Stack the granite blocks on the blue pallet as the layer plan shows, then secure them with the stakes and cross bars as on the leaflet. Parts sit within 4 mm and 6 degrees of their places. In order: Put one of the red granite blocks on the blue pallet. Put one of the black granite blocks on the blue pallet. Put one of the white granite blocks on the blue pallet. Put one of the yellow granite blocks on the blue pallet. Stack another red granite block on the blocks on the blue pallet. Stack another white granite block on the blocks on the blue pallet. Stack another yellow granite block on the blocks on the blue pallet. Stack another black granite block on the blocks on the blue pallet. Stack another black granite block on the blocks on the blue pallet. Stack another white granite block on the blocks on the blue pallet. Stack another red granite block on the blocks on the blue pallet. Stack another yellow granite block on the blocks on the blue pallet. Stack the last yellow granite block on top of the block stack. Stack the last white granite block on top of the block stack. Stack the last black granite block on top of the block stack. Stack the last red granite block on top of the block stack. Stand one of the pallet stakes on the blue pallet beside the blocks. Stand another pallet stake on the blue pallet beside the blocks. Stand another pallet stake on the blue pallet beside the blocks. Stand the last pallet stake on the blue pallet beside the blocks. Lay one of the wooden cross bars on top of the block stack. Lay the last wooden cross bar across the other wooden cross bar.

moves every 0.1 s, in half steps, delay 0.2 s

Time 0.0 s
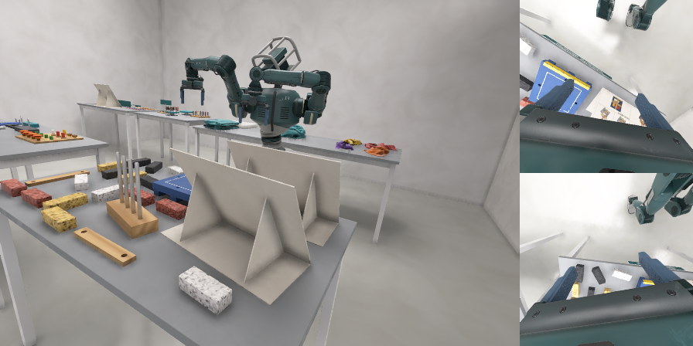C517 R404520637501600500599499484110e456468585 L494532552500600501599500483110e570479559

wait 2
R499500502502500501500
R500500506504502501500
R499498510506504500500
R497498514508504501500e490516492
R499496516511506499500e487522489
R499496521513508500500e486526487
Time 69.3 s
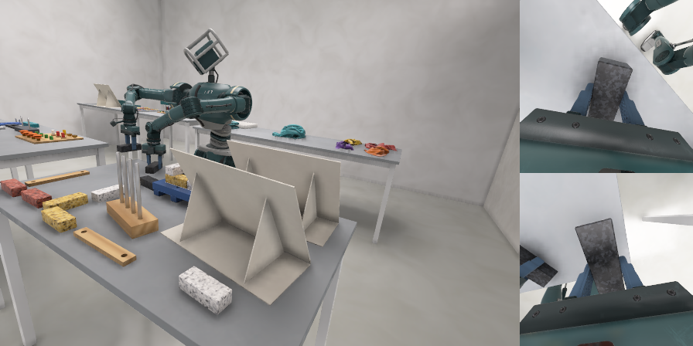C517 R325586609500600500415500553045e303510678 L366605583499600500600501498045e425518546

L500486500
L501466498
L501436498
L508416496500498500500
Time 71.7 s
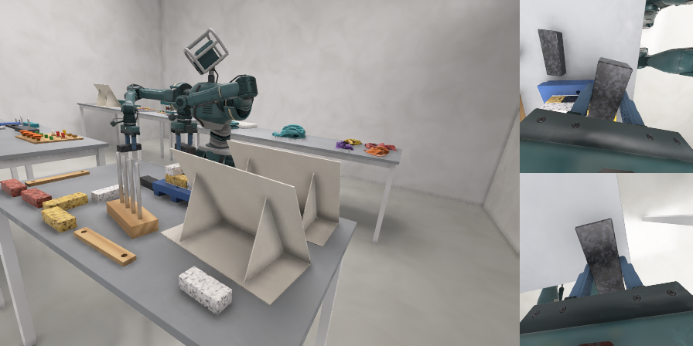C517 R325586609500600500415500553045e303510678 L416568548500600500571500571045e486492529

R501496498 B519518535
L502500494500500500500 B527526551
R504496495499500502500 B532530559
B533531560
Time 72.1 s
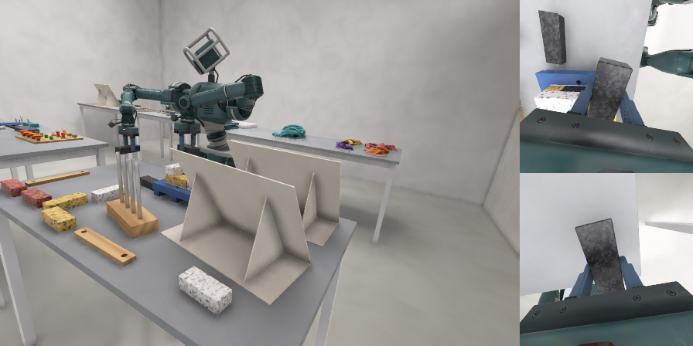C517 R330586591500600500411500545045e302510657 L426568538500600500564500576045e498492525

B529528554
B522521542
B512512524
hold
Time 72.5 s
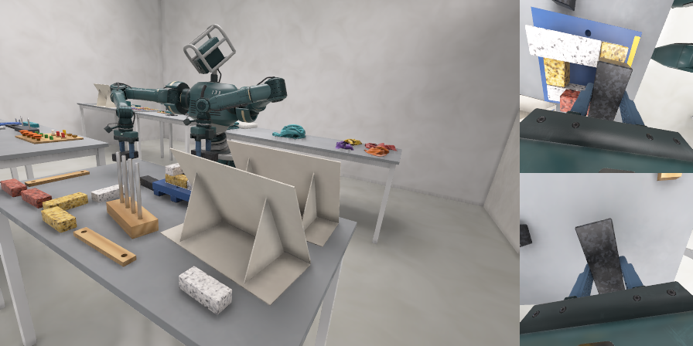C517 R345586556499600500405499530045e306510620 L449569520500600500551500586045e520492520

hold
L499494504
hold
R501496498
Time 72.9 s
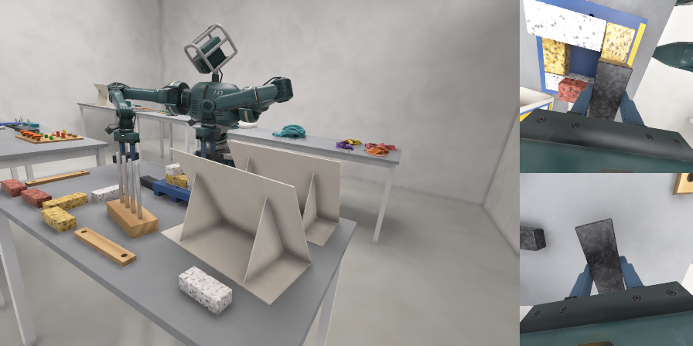C517 R345586557500600500404500530045e307510618 L449568521500600500551500586045e522492520

hold
hold
hold
R510492495500496500500 L504492499
R524488487499490502500 L510486497
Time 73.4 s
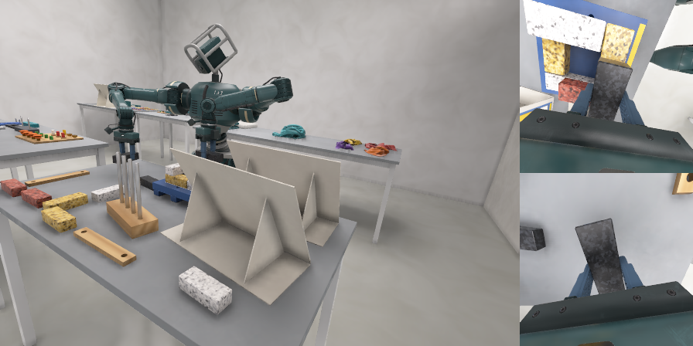C517 R346586556500600500404500529045e307510618 L449568521500600500551500586045e522492520

R544480471499482502500 L518474496
R561472458500474500500 L528466493
R575466448500468500500 L537452490
R581462443497466501500 L544446490
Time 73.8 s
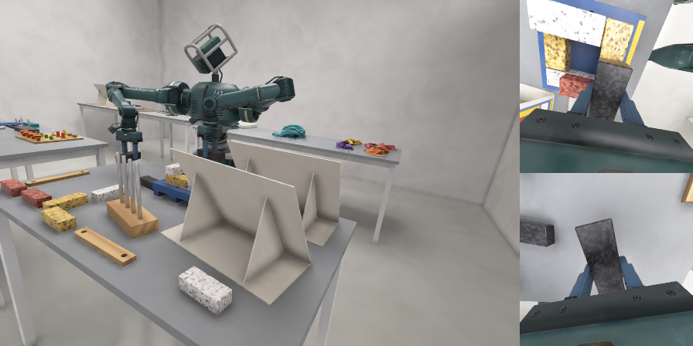C517 R356582549499600500401499515045e308508607 L453563519500600500551500586045e526491522

R584462440497464501500e536470402 L544444488
R584462440500464500500 L542450489
R583462442500464500500 L532458492
R584460440498464499500 L525466494
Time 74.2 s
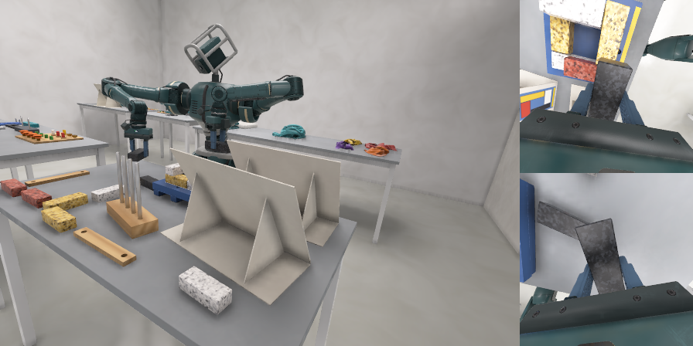C517 R373575537499600500401499489045e315503586 L462553517500600500551500586045e536489528

R584462440498464499500 L516476495
R584464440500464500500 L510482497
R586470441500462500500e574486426 L504490499
R586476441498462499500e575486435
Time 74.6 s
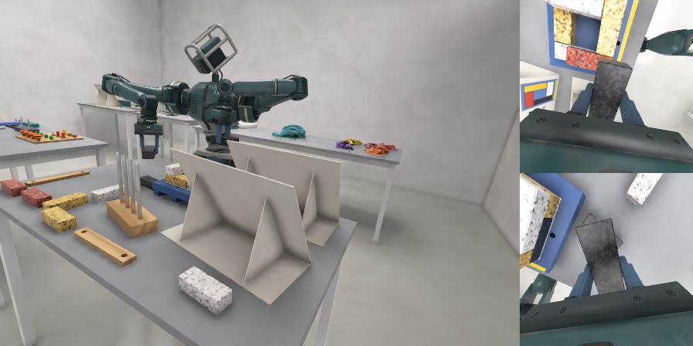C517 R391568525499600500407499463045e328500569 L465548516500600500551500586045e539489531

R587486439498464499500
R587492439497464501500
R587496437499462502500
R587496437498462499500
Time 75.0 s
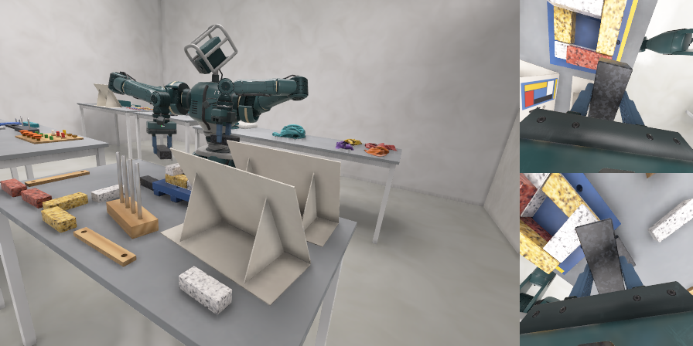C517 R407566514499600500418499442045e345499556 L465548516500600500551500586045e539489531

R584502440498464499500
R579508443498464499500
R571512448497468501500
R557514456497474501500
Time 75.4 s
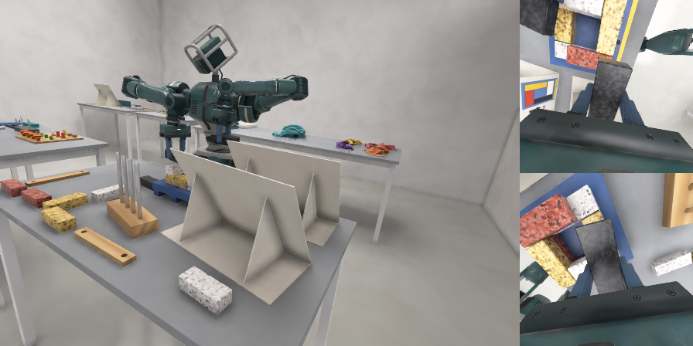C517 R425567501500600500437500422045e365502547 L465548516500600500551500586045e539489531

R540512469498482499500
R522508480500490500500
R508502490
R501498498
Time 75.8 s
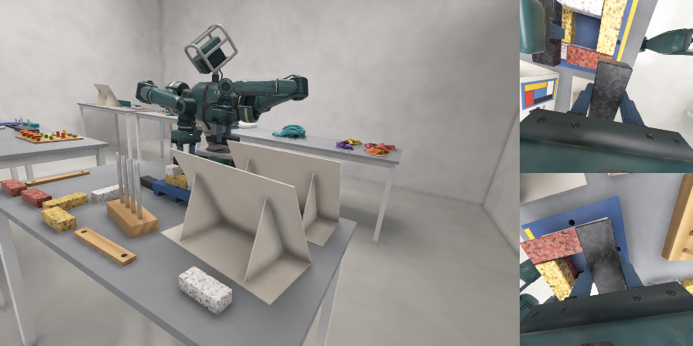C517 R435571494499600500449500414045e378506544 L465548516500600500551500586045e539489531

R497496501498500499500
hold
hold
R500496500
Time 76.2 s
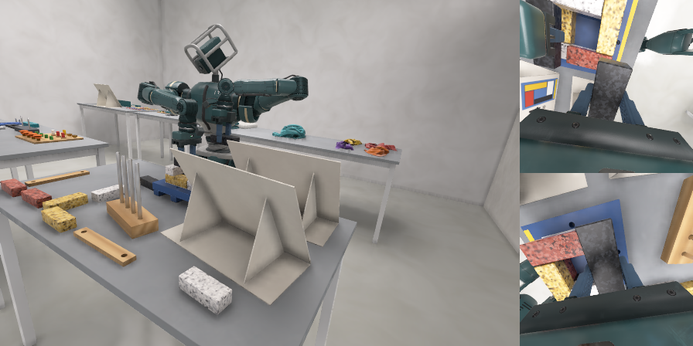C517 R435571494500600500449500414045e379506544 L465548516500600500551500586045e539489531

hold
hold
L499496504
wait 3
R499502502500498500500
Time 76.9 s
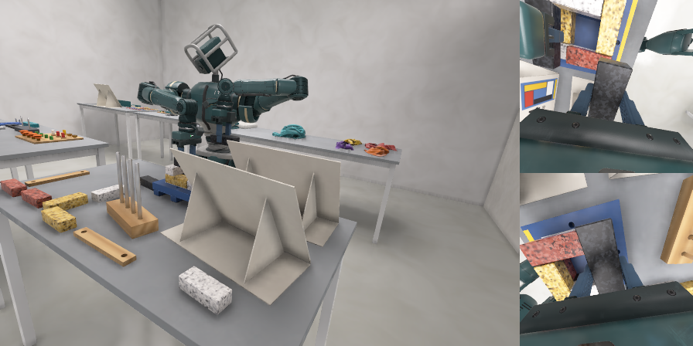C517 R435571494499600500449500414045e379506544 L465548516500600500551500586045e539489531

R496508505
R496522505499498502500
R499530502
R501534504
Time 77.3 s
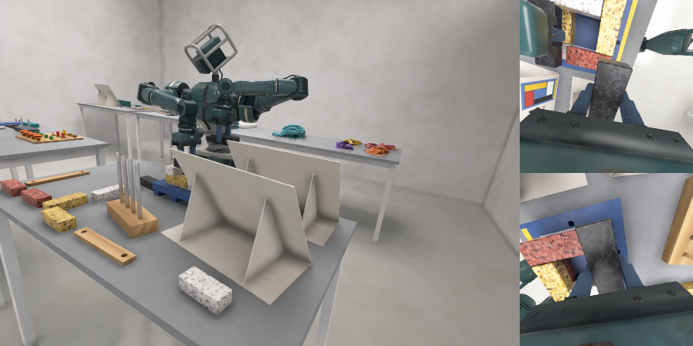C517 R434573495499600500450499413045e378507544 L465548516500600500551500586045e539489531

R498530506
R497524508
R499522508501500498518
R500516506
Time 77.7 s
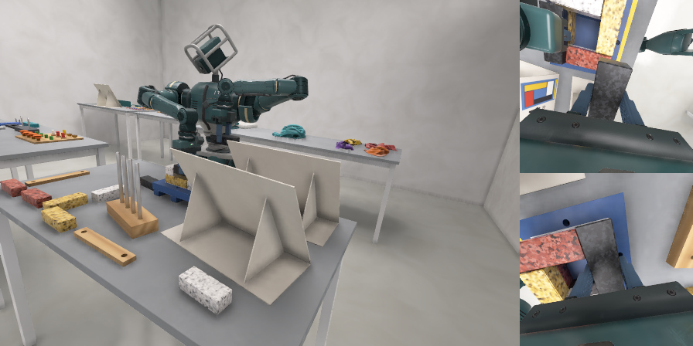C517 R434580496498600500450499413045e378511544 L465548516500600500551500586045e539489531

R499508504500500500500
R497506501
hold
hold
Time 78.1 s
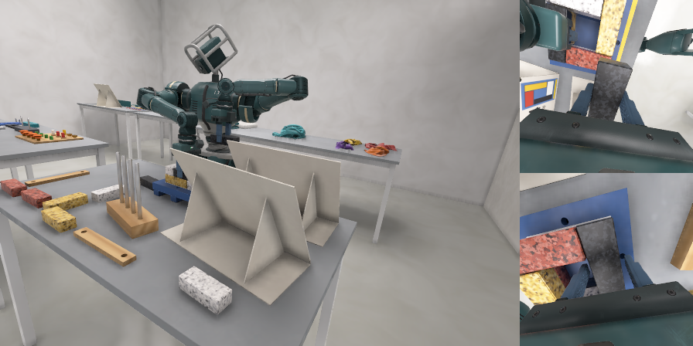C517 R434582496499600500450499413063e378512544 L465548516500600500551500586045e539489531

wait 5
R501500503
hold
R499498502
hold
hold
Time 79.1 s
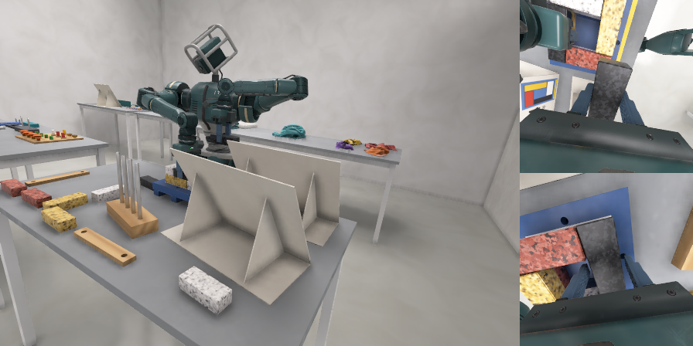C517 R434583497499600500450499413063e377512544 L465548516500600500551500586045e539489531

R499486502 L499498502
R499468502 L497500501
R497448501500502500500 L495504502
R493438502500506500507 L493506502
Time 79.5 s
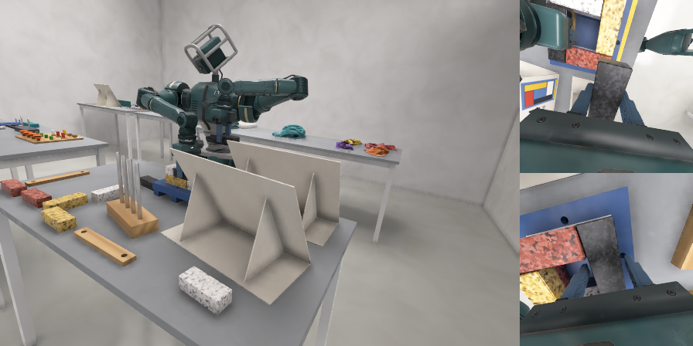C517 R434581497499600500450499413063e377511544 L465549516500600500551500586045e539489531

R477448499500514500500 L490508503e491494495
R460468495500524500500 L488510504e489494494
R437486491500536500500 L486514504e486498491
R422496488501544498500 L484518505e485502488
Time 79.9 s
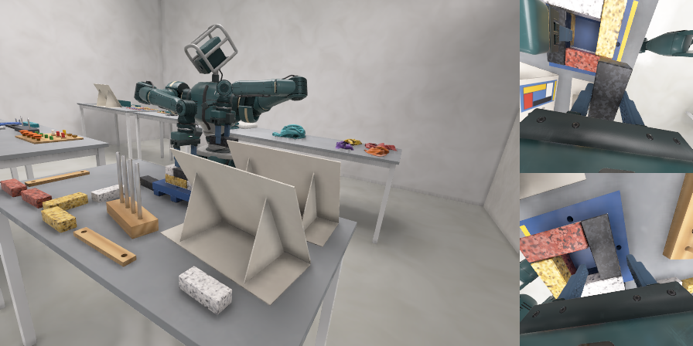C517 R429569496499600500442499419070e373505545 L463551517500600500551500586045e537488530

R410498486501550498500 L482520504e481500487
R410500486501554498500 L477524507
R412500487500554500500 L477526507
R411502488500552500500 L477528507
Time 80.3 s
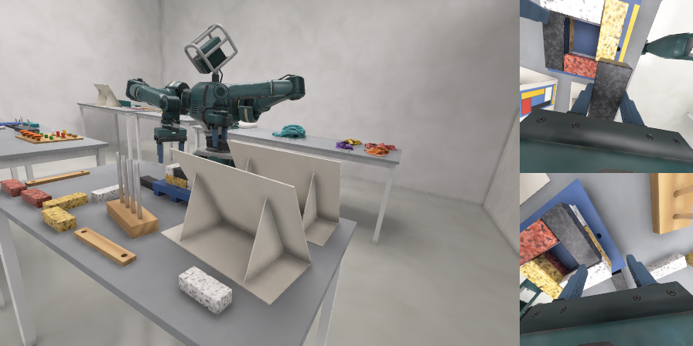C517 R414569494499600500421500439070e361504548 L460555518500600500551500586045e533489527

R409512488498552499500 L477526507
R413526487498550499500 L477524507
R414538485500550500500 L479522506
R416544486500548500500 L482520504
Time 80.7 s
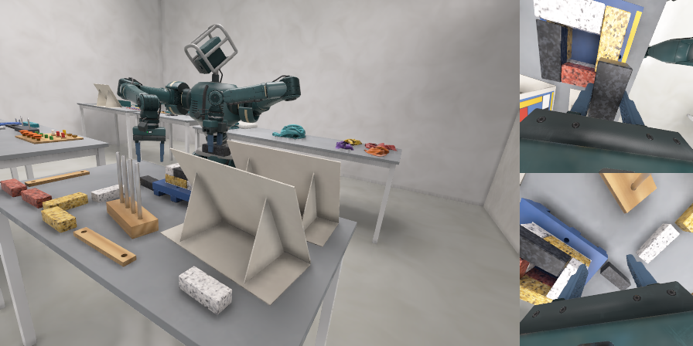C517 R396571491500600500404500473070e351505552 L455561519500600500551500586045e528490523

R415548488498548499500 L484516505
R417548489498548499500 L485514506
R418546487498548499500 L488510504
R420546487498546499500e488520504 L490510503
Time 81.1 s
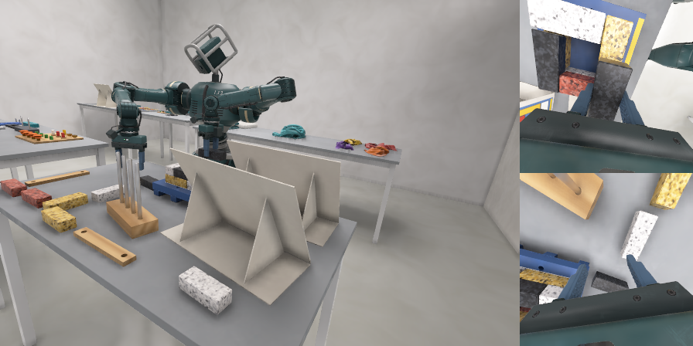C517 R376581488500600500401500513070e345510555 L451567520500600500551500586045e524492521

R427540490500540500500 L493506502
R439532492500534500500 L493504502
R460522493500524500500 L496502501
R476514496498516499500 L497500501
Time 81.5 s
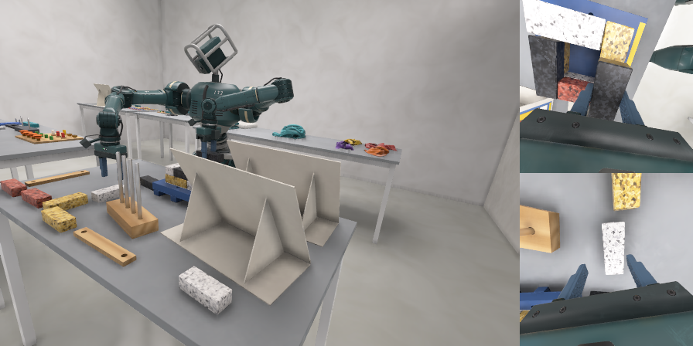C517 R361590485500600500409500542070e343515556 L449569521500600500551500586045e522493520

R490506499
hold
L500498500
hold
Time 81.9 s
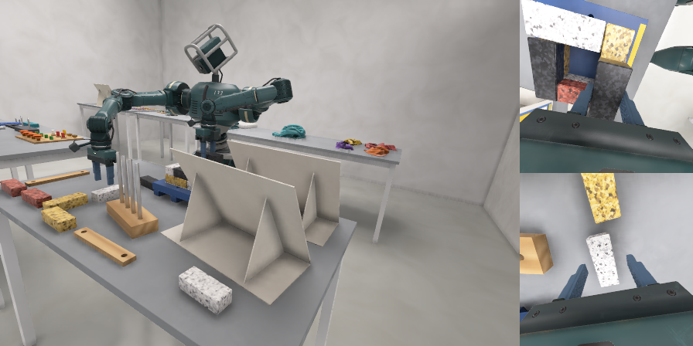C517 R358592485500600500412500548070e343516556 L449569521500600500551500586045e521493520

hold
hold
R506502502 L497500501
R511506504502502501500 L497506501
R515512505 L499510502
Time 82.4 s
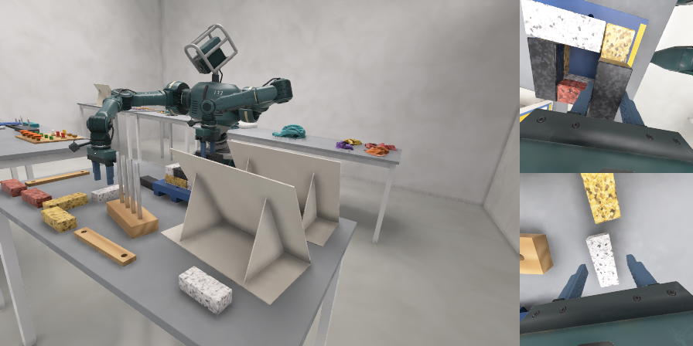C517 R359592485500600499412500548070e343516556 L449570521500600500551500586045e521493519

R513520505 L500512500
R509530505 L500510500
R503540503 L500512500500500500518
R500544500 L500508500
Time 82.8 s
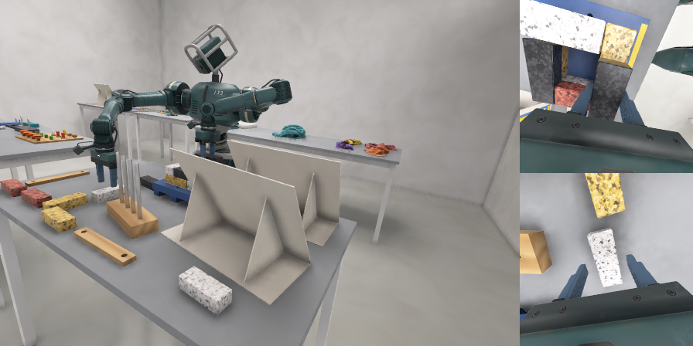C517 R361596486500600500413500549070e344518556 L448572521500600500551500586045e521495519

R498540499500500500460 L500504500
R498532499500500500460
R500522500499500502460
R500510500499500502460 L501502503
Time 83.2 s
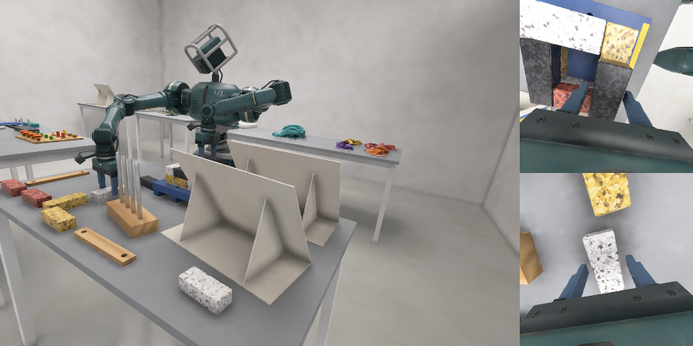C517 R361604486500600501413500549058e346523555 L448574521500600500551500586063e520495519

R500502500500500500460 Le497492501
R500500500500500500490
R500500500500500500490
R500500500500500500490
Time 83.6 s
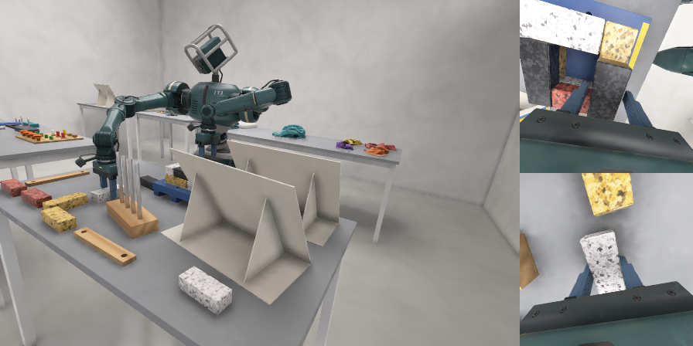C517 R361605486500600500413499549045e346524555 L448574521500600500551500586063e520494519

hold
hold
R500486500 L500492500
R500468500 L500484500
R502438501 L502470501
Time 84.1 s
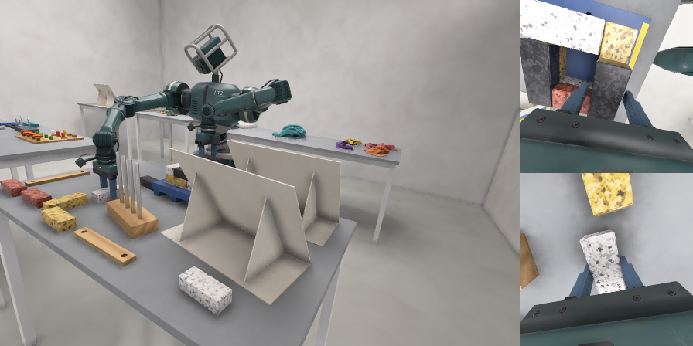C517 R361605486500600501413499549045e346523555 L448573521500600500551500586063e520494519

R506418502500498500500 L502458501
R516418503500490500500 L506450500
R527434507500482500500 L511452498
R547446510500470500500 L523462495
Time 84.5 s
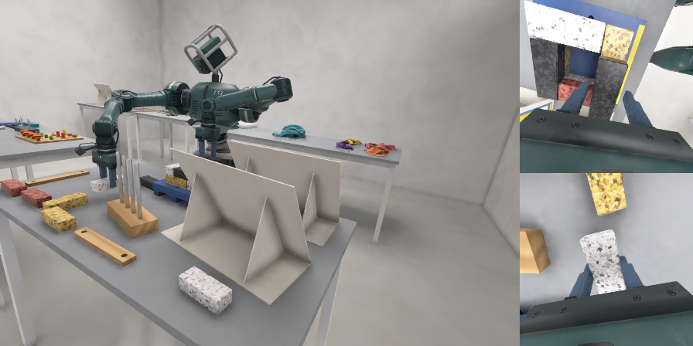C517 R363590487499600500410499544045e342515556 L449564521500600500551500586063e522491520

R564452511500458500500 L535474491
R575456515502452501500 L549482487
R577456516500450500500 L556486485
R579454517500450500500 L551490486
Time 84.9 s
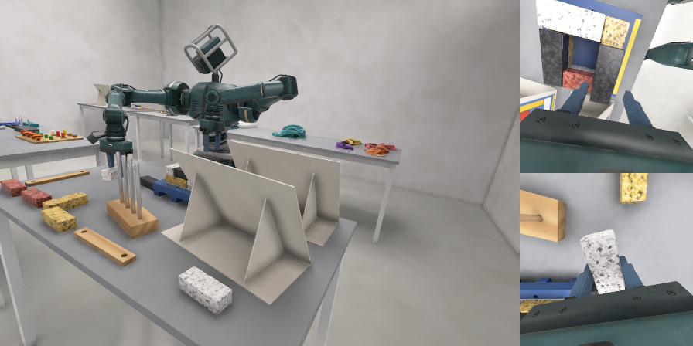C517 R374581489499600500402499521045e343510556 L456559519500600500551500586063e530490525

R577452516500450500500 L542492489e535500522
R577454516502448501500 L528496493
R575456515502450501500 L518498496
R577462516500450500500
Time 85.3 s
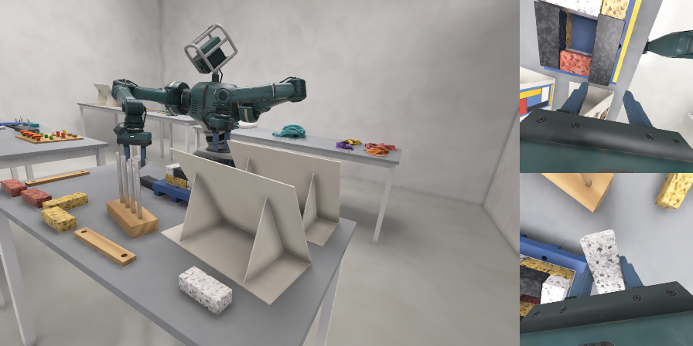C517 R390572492499600500401499483045e347505554 L464557517500600500551500586063e538490529

R579468517500448500500
R579480517502448501500
R581492517502448501500
R581502517500448500500
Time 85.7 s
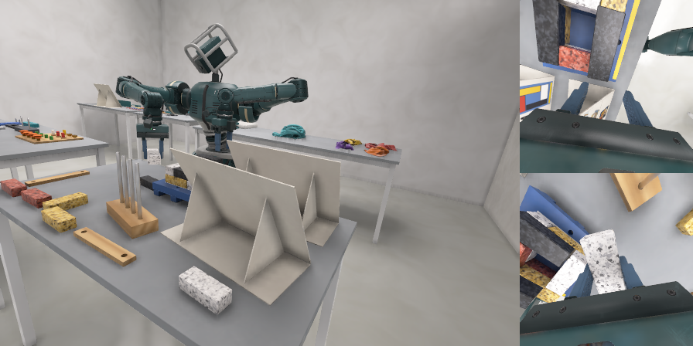C517 R406566495499600500414499449045e355502550 L465557516500600500551500586063e539491530

R579506517500448500500
R567508515500456500500
R554510510500464500500
R538508507500474500500
